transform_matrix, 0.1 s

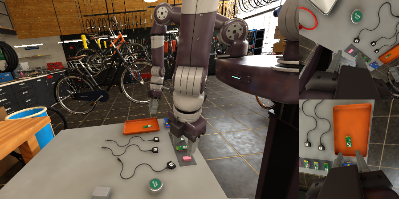R 448 -225 92, 21 20 -96, 35 -93 -12, 40. L 325 148 130, 3 -27 -96, 65 -73 22, 45. Camera 375 525 412, 10 -94 -32, -99 -8 -9
right matrix: 0.913 0.347 0.215 0.448 0.305 -0.930 0.204 -0.225 0.270 -0.120 -0.955 0.092; gripper: 0.040
left matrix: 0.762 0.647 0.033 0.325 0.630 -0.729 -0.267 0.148 -0.148 0.224 -0.963 0.130; gripper: 0.045

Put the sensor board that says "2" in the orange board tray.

right matrix: 0.909 0.357 0.216 0.428 0.293 -0.915 0.278 -0.239 0.297 -0.190 -0.936 0.123
left matrix: 0.762 0.647 0.034 0.325 0.630 -0.729 -0.266 0.148 -0.147 0.224 -0.963 0.131
